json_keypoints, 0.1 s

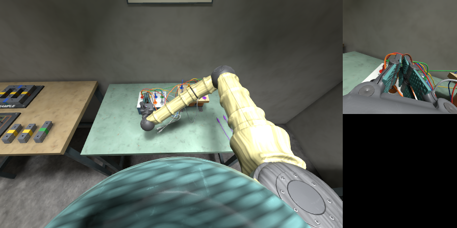R 783 -30 166, 99 -14 0, -14 -99 0, 6. Base. Head -16 53. Camera 122 -22 809, 58 -17 -80, -28 -96 0
{"arm": {"points": [664.2, -12.8, 166.3, 784.9, -16.8, 166.2, 781.2, -42.6, 166.2]}, "base": [0.0, 0.0, 0.000], "head": [-0.279, 0.924]}

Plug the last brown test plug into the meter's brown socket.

{"arm": {"points": [665.7, -12.4, 170.2, 785.9, -19.4, 170.0, 783.1, -39.2, 169.9]}, "base": [0.0, 0.0, -0.001], "head": [-0.278, 0.924]}
